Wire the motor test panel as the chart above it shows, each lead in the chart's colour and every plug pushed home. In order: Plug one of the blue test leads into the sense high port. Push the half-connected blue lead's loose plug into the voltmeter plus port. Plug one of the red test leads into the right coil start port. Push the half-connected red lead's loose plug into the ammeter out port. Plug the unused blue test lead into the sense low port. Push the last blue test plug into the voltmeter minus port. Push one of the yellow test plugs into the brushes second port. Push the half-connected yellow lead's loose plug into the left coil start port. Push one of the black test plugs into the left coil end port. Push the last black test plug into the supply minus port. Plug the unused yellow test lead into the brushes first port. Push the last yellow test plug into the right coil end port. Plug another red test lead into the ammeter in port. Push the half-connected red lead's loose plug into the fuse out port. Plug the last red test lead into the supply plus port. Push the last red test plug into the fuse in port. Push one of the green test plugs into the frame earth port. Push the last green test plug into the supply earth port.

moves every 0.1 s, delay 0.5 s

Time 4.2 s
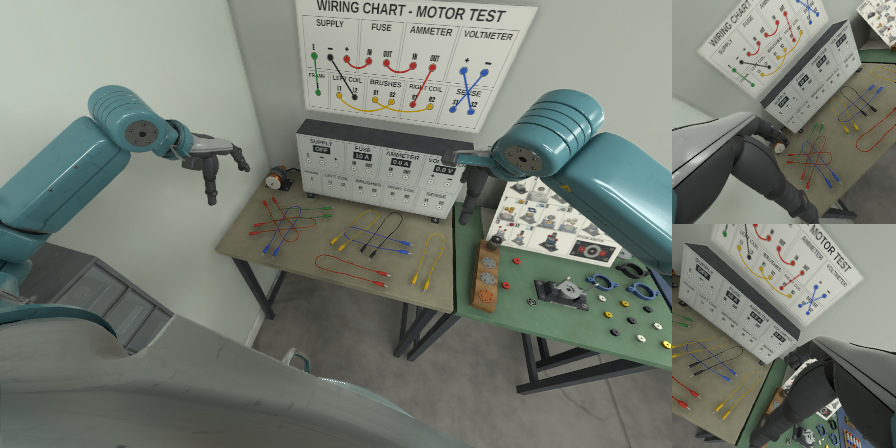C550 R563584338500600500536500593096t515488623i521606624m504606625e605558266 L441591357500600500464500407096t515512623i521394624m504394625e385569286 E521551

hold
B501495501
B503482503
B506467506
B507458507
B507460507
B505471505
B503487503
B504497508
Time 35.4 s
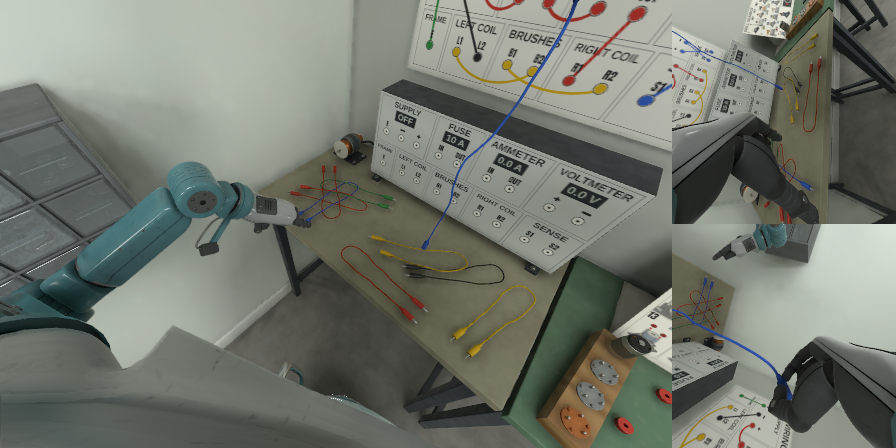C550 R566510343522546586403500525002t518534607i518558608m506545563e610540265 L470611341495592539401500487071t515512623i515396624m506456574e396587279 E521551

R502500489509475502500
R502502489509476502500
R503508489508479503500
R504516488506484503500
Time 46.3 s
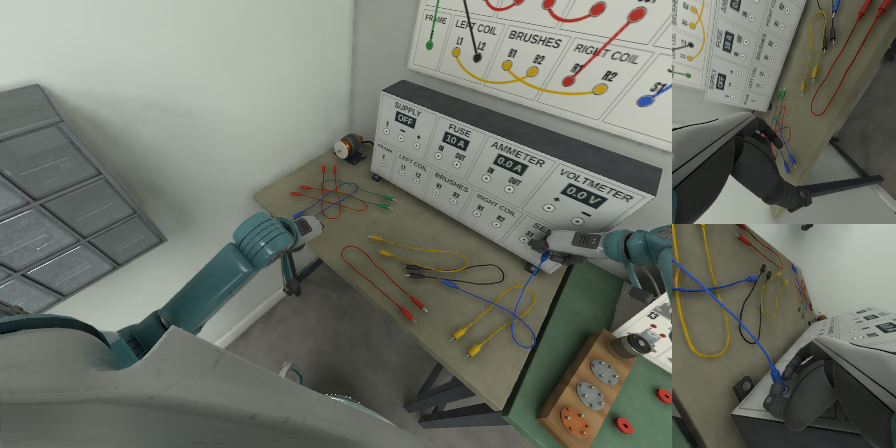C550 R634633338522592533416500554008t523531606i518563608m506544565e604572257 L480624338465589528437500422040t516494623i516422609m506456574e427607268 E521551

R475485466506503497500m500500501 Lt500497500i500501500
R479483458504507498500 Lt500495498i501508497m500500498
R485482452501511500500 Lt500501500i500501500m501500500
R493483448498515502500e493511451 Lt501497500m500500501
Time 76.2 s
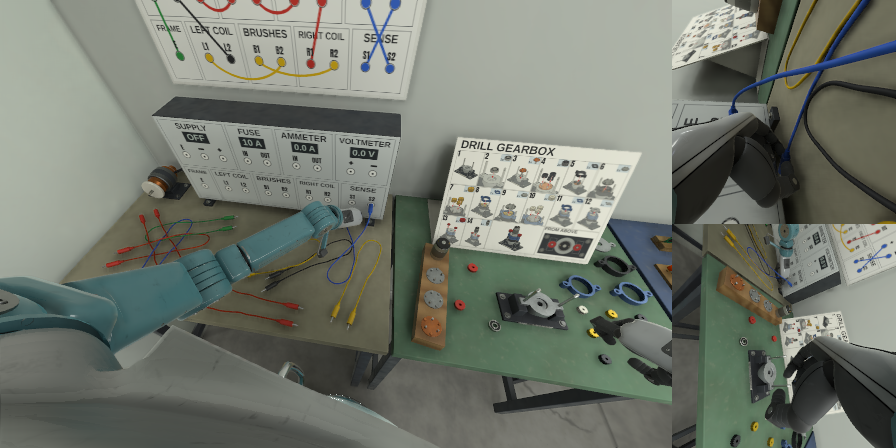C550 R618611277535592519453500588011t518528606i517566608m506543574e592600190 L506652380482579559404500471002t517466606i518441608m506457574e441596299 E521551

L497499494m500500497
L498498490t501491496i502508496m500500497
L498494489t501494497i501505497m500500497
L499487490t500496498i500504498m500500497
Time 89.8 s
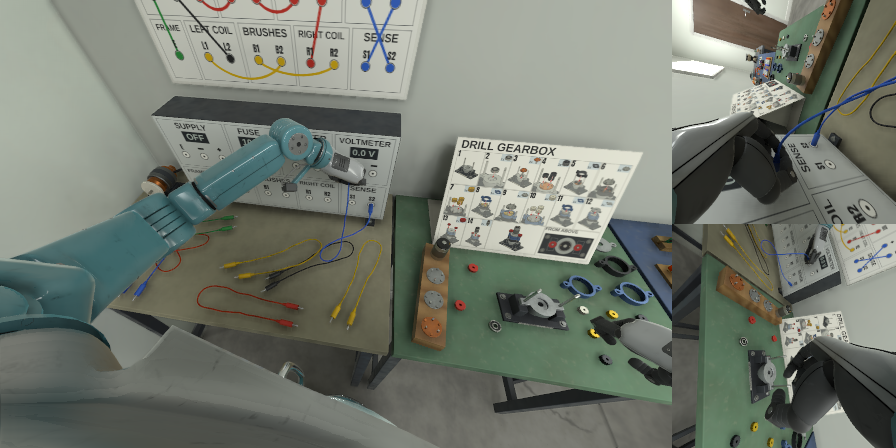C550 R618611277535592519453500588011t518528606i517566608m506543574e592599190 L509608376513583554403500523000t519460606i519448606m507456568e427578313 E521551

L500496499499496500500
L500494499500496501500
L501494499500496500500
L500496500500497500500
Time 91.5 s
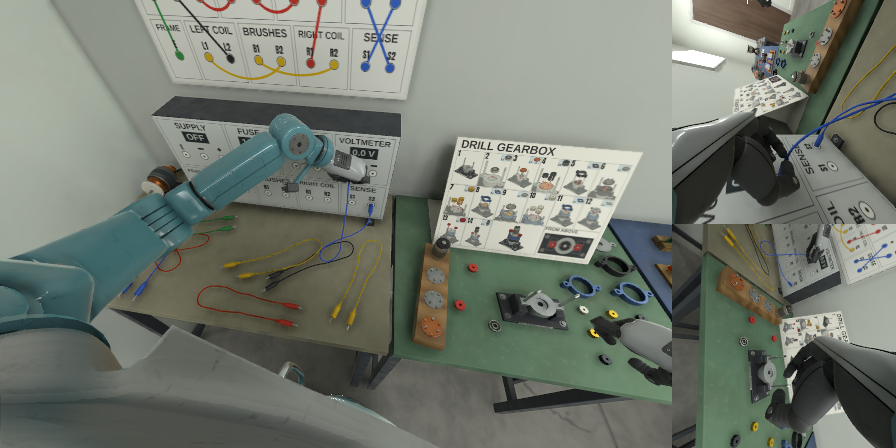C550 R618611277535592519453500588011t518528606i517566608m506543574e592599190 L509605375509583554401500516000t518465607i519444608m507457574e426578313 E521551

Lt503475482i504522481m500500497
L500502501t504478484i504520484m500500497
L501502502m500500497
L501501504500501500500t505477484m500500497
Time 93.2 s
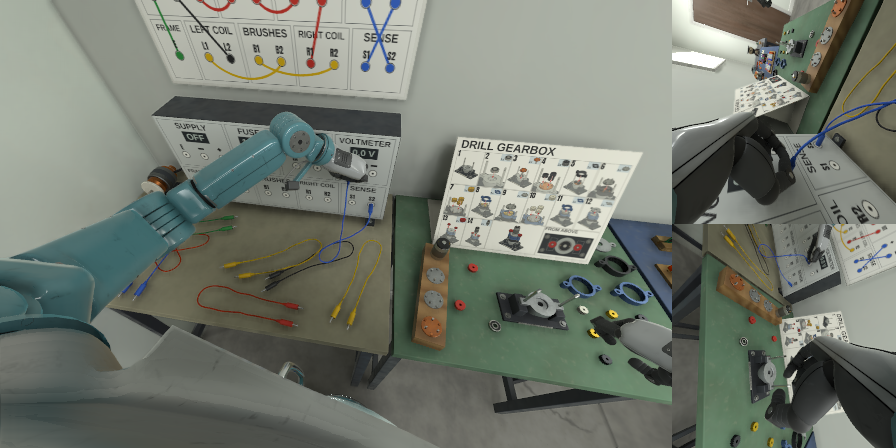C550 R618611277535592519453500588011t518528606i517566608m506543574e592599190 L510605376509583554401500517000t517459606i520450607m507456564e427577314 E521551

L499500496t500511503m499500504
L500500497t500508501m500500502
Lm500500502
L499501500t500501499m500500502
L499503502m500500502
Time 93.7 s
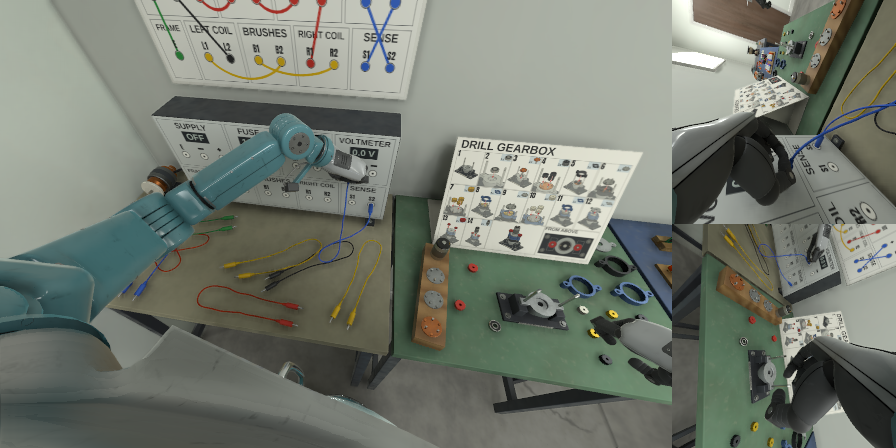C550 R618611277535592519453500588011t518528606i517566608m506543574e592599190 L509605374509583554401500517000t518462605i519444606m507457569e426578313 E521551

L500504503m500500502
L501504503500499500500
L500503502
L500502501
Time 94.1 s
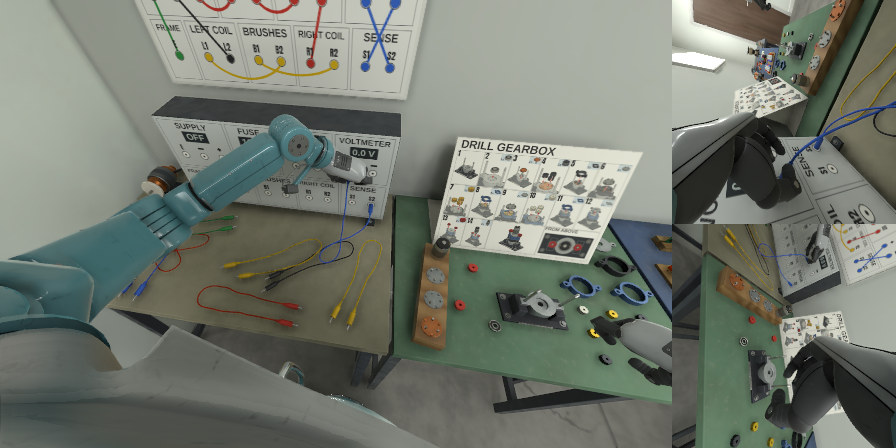C550 R618611277535592519453500588011t518528606i517566608m506543574e592599190 L509605373509583554401500517008t518470606i518436608m506457572e425578313 E521551

hold
hold
hold
Lt500496501i501505500
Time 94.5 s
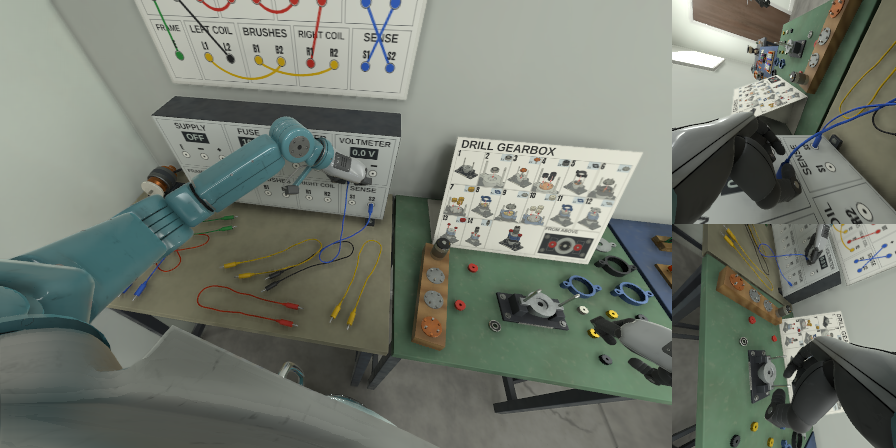C550 R618611277535592519453500588011t518528606i517566608m506543574e592599190 L509607375509583554401500516008t518470606i518436608m506457574e426578313 E521551

Lt500495500
L500499501t500496500i501505500
Li500505500
Lt500498500i500505500
Lt500498500i501505500
Lt500497500i501505499
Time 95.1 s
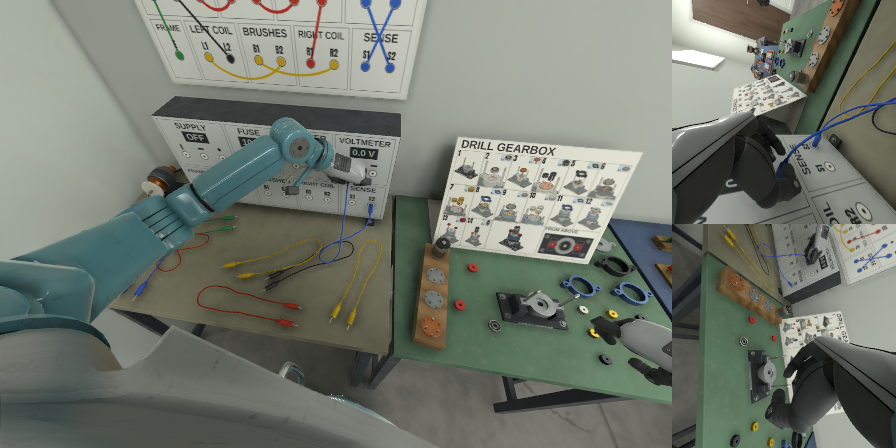C550 R618611277535592519453500588011t518528606i517566608m506543574e592599190 L509607375509583554401500516004t518467607i518440608m506457574e426578313 E521551

Lt500499499i501503498
Lt501489493i502511492m500500498
Lt502484489i503515488m500500497
Lt501488493i502512492m500500497
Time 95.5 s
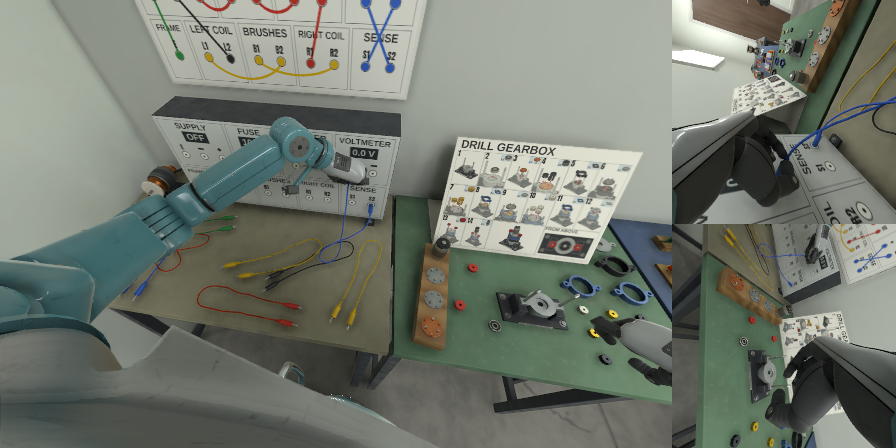C550 R618611277535592519453500588011t518528606i517566608m506543574e592599190 L509607375509583554401500516000t518464607i519445609m506457574e426578313 E521551

Lt501489493i502511492m500500497
Lt501487493i503513492m500500497
Li502513492m500500497
L500500500
Lm500500497
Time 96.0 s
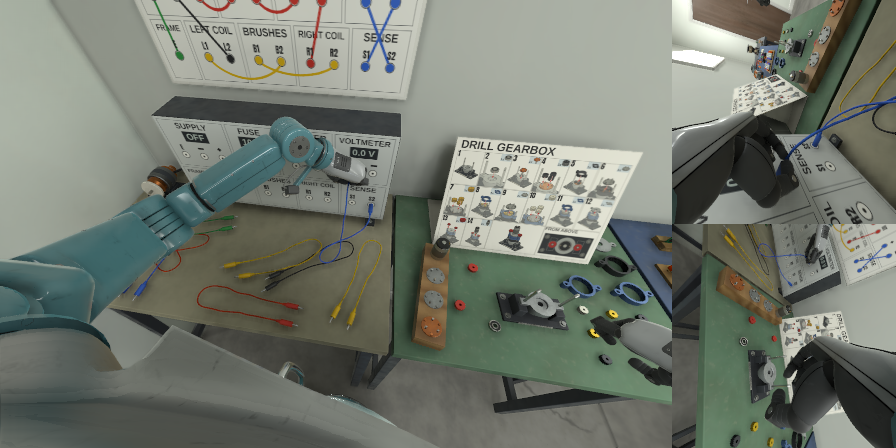C550 R618611277535592519453500588011t518528606i517566608m506543574e592599190 L509607375509583554401500516000t518464606i519446608m506457570e426578313 E521551

hold
Li502513492m500500497
L500500500
L500498501
L500497503t501486492m500499499
L500498505500502500500t501485492i503514491
L500498508501503500500t501482489i503517488m500499499
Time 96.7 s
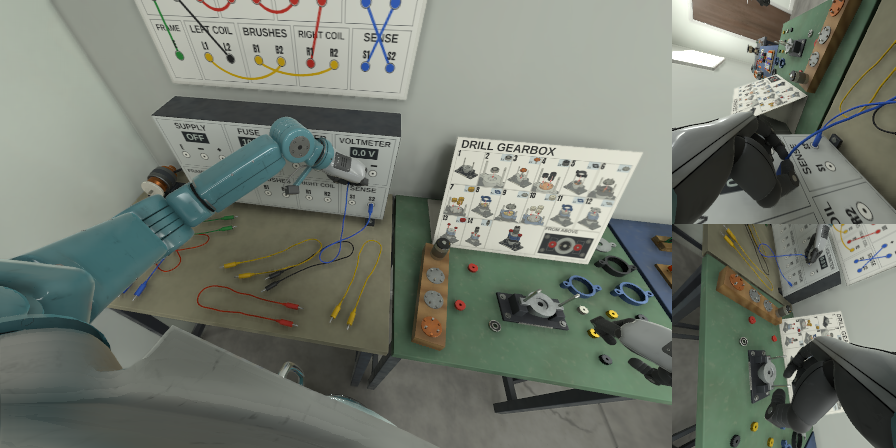C550 R618611277535592519453500588011t518528606i517566608m506543574e592599190 L509607375509583554401500516000t519464607i519447608m506457565e426578313 E521551

L501498510501503499500t502480487i504519486m500499499
L501498511501502499500t502478486i505521484
L500498513501502500500t502476484i505522482
L499498514501502500500t502475482i506524480
L499498517501502500500
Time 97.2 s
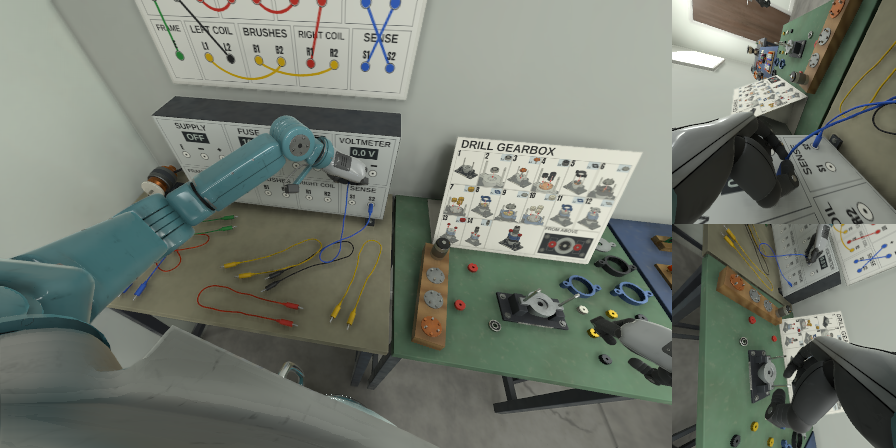C550 R618611277535592519453500588011t518528606i517566608m506543574e592600190 L509606375510584554402500518000t519464607i519447608m506456563e427578314 E521551

L500497516501502499500
L500497517501502499500
L500496520502502499500
L501496522502501500500
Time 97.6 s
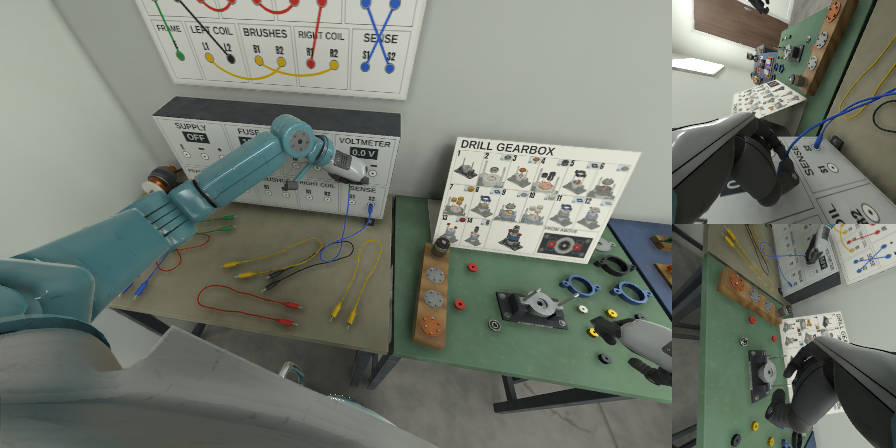C550 R618611277535592519453500588011t518528606i517566608m506543574e592600191 L510606377512584553403500522000t520462606i519447608m506455563e428577315 E521551

L501502503499499500500
hold
hold
hold
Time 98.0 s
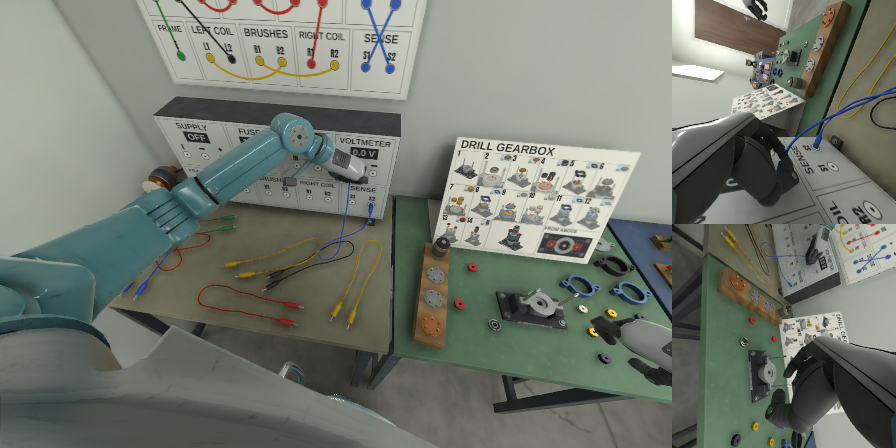C550 R618611277535592519453500588011t518528606i517566608m506543574e593600191 L510607378515584552404500527000t520462604i519447607m506455563e429576316 E521551

hold
L501501505500500500500
hold
hold
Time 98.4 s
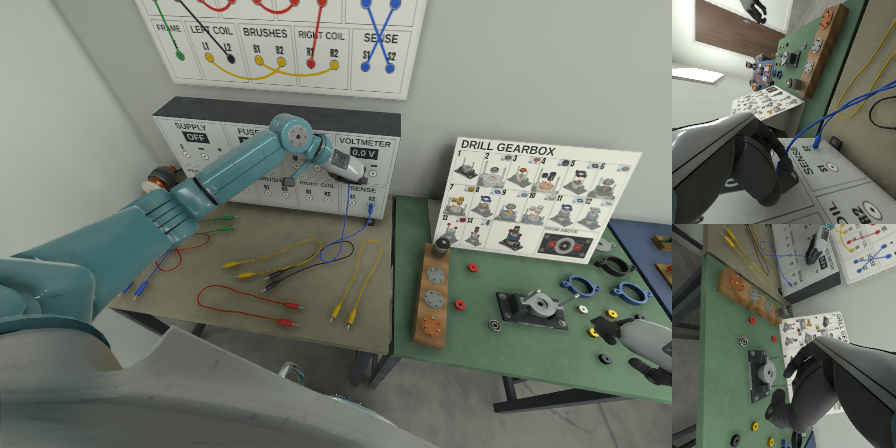C550 R618611277535592519453500588011t518528606i517566608m506543574e593599190 L510607376515585551404501528000t520461604i519448607m506455562e428577315 E521551

L502500504e509508497
Le517517492
Le521520489
Le523519489
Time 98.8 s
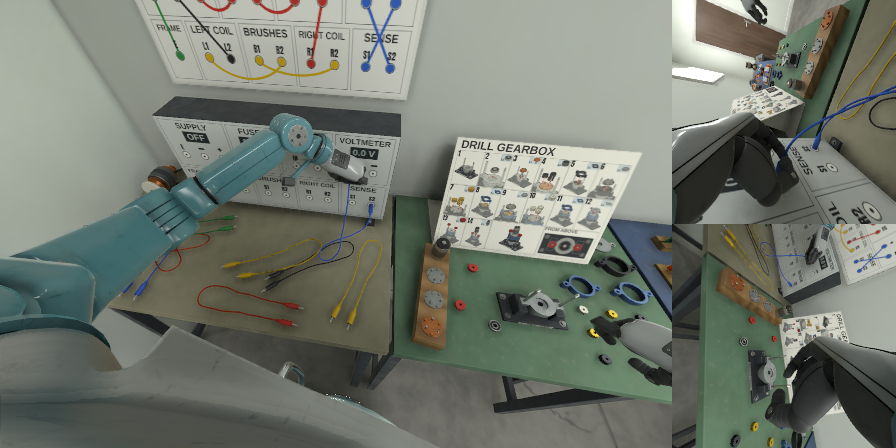C550 R618611277535592519453500588011t518528606i517566608m506543574e593600190 L510607377515585551404501528000t520461604i519448607m506455562e429577315 E521551

Le525517489
Le527515489
Le529513489
L501501504e528511490
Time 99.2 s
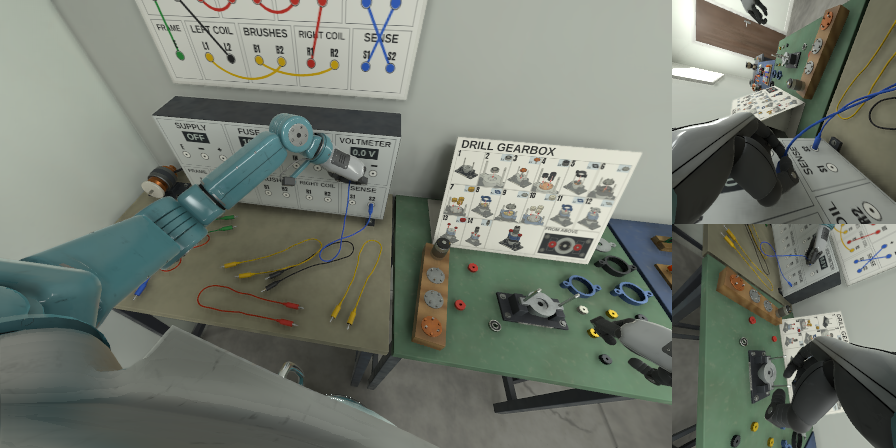C550 R618611277535592519453500588011t518528606i517566608m506543574e593600190 L510607377515585551404501528000t520461604i519448607m506455562e434582312 E521551

Le519505494
hold
hold
hold
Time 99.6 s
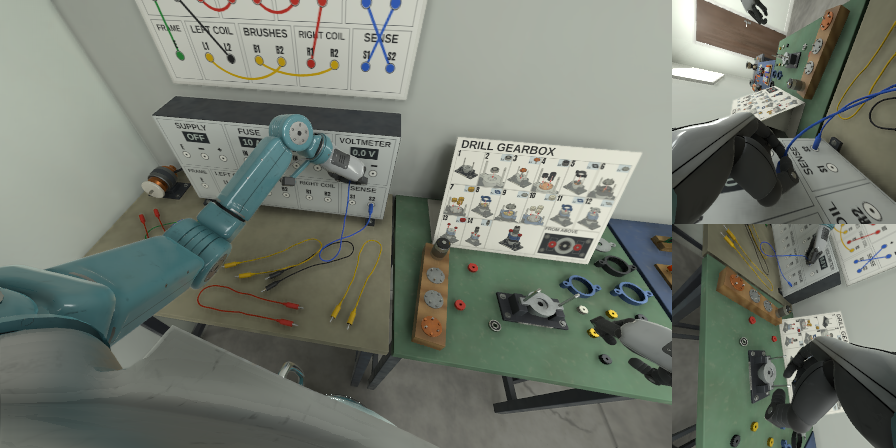C550 R618611277535592519453500588011t518528606i517566608m506543574e593599190 L510607377516585551404501528000t520461604i519448607m506455562e444589307 E521551

L501501501500500500500
hold
hold
hold
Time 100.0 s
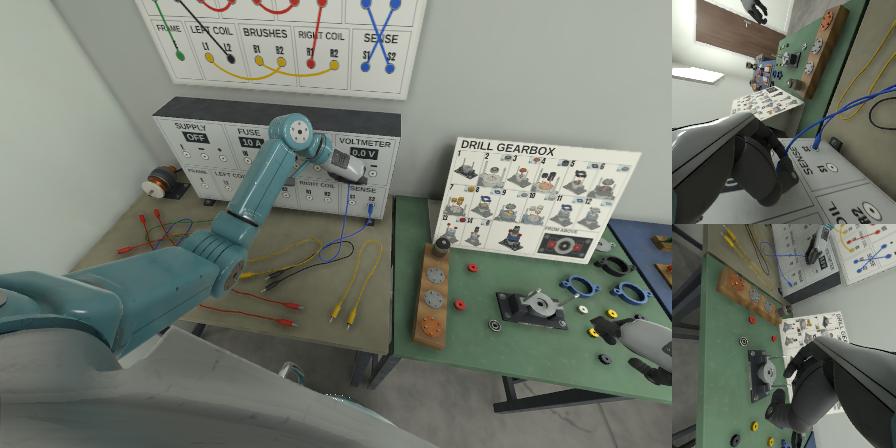C550 R618611277535592519453500588011t518528606i517566608m506543574e592600190 L510607377515585551404501528000t520461604i519448607m506455562e448591305 E521551

hold
L500500500
hold
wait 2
Lt502478485i506522482m500500501
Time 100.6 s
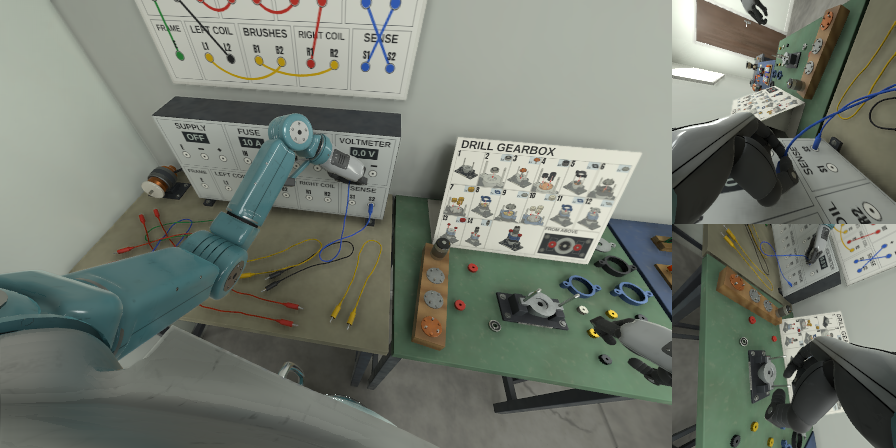C550 R618611277535592519453500588011t518528606i517566608m506543574e592600190 L510607377516585551404501528000t520461604i519448607m506455562e448591305 E521551

Lt500488493i503512491m500500503
Lt499503500i500496498m500502506
Lt498510503i498487500m500501507
Lt498511504i498487500
Lt498510503
Lt500503499i500497500m500500504
Li500501500
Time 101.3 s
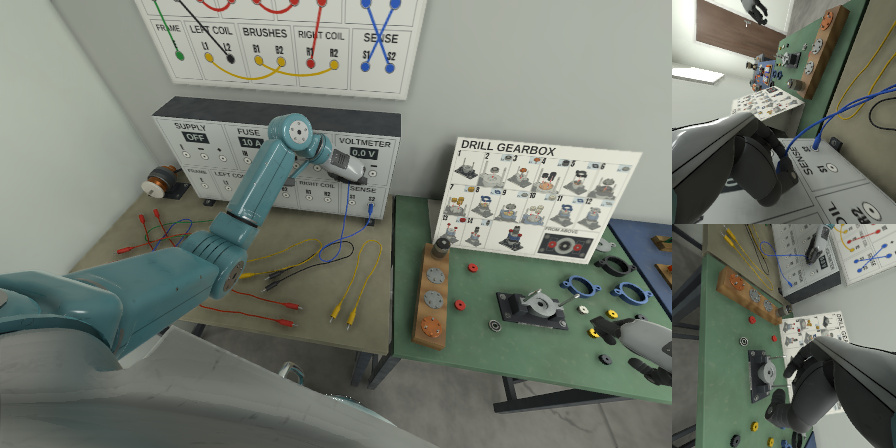C550 R618611277535592519453500588011t518528606i517566608m506543574e592599190 L510607376515585551404501528000t519462604i519447608m506455564e448591305 E521551

Lt500498499i500501500m500500503
L500498499t500499500
L499493494
L497487482
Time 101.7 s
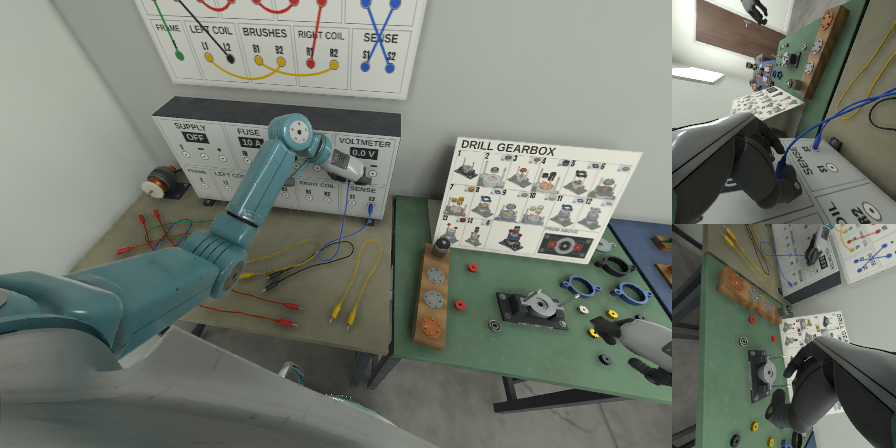C550 R618611277535592519453500588011t518528606i517566608m506543574e592599190 L510607376515585551404501528014t517473608i517434607m506456571e448591305 E521551

L492484471500498501500
L484485465500495501500
L474490468500491500500
L460499478500485500500e477517473
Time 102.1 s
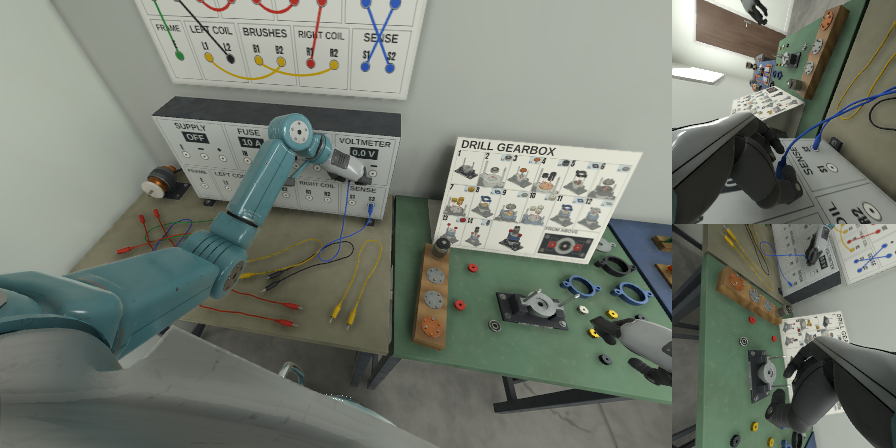C550 R618611277535592519453500588011t518528606i517566608m506543574e592599190 L510607376515585551404501528012t517472606i517434607m506456574e448591305 E521551

L449507489499479500500e475517469
L442513495499475500500e474515467
L439515499500474500500e474513466
L438516499500473501500e478510465
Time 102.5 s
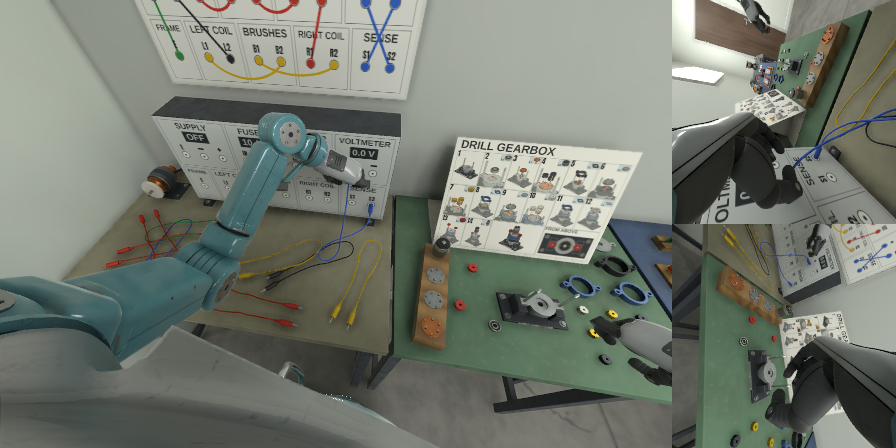C550 R618611277535592519453500588011t518528606i517566608m506543574e592599190 L505600364512584552403500523012t518472606i517434607m506456574e441597298 E521551

L438516499500473501500e482508466
L438515499500473500500e486507468
L438515500500473500500e491506470
L439515500500473501500e495504473
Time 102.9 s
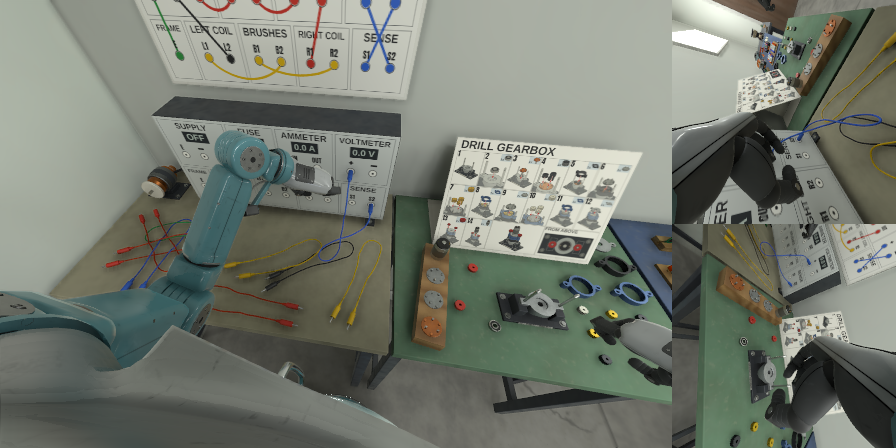C550 R618611277535592519453500588011t518528606i517566608m506543574e592600190 L482604359496585553400500491012t518472606i517434607m506456574e430603283 E521551

L439516499500473501500e498503477
L439516499500473500500e500503481
L438516499500473500500e502503486
L438516499500473500500e504502491
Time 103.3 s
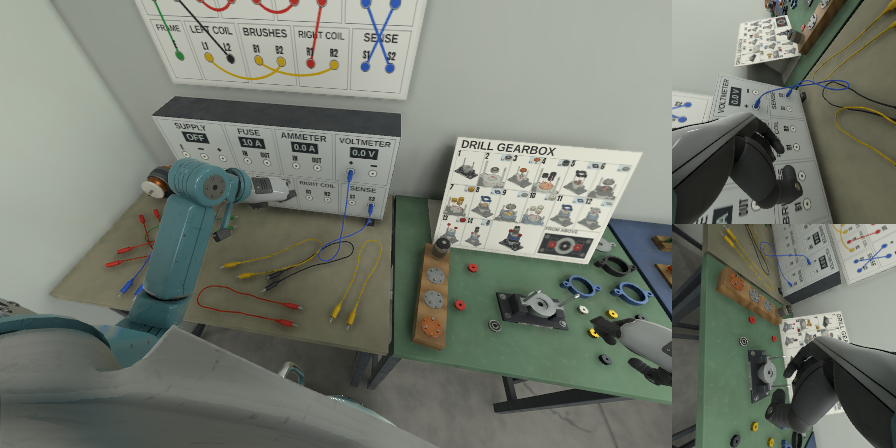C550 R618611277535592519453500588011t518528606i517566608m506543574e592599190 L455610358476585547411501454012t518472606i517434607m506456574e424606270 E521551

L439516499500473501500e504502496
L439515499500474501500e504501502
L439516500500474500500
L439516500500473500500
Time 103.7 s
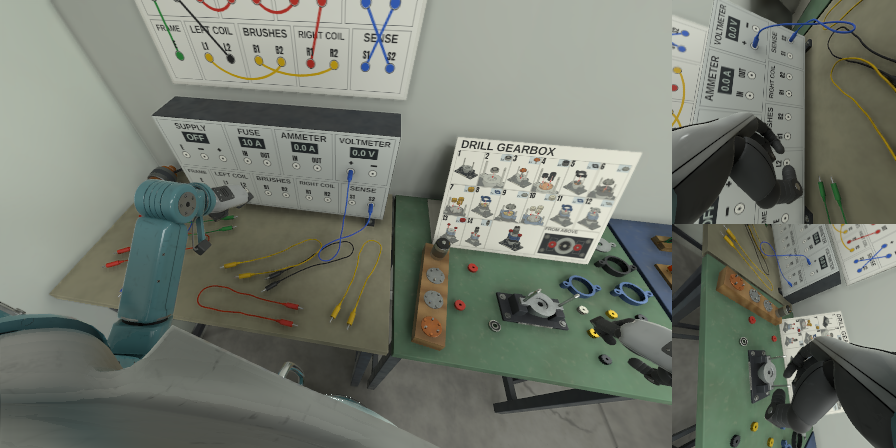C550 R618611277535592519453500588011t518528606i517566608m506543574e592600190 L428617358460585534436501423012t518472606i517434607m506456574e423608261 E521551

L439516500500473501500
L439515500500473501500
L439515500500473500500
L441516500500474500500
